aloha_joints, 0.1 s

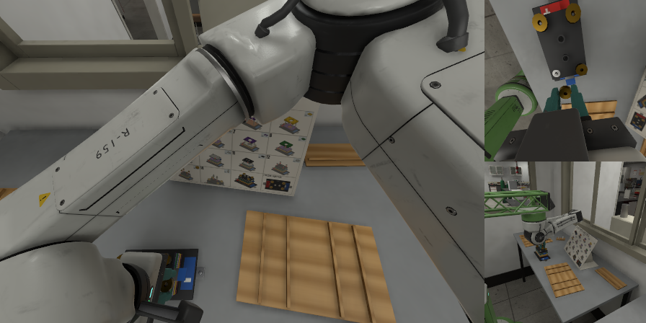R joints -12 98 -106 117 -89 72 -143, 471 342 136, 0 -1 -100, 100 0 0, 24. Torso joints 466. Base. Camera 511 197 522, 52 2 -85, 3 -100 0
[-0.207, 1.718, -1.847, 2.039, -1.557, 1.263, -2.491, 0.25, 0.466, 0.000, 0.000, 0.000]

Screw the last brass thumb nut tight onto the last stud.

[-0.282, 1.705, -1.840, 1.984, -1.553, 1.268, -2.529, 0.00, 0.466, 0.000, 0.000, 0.000]
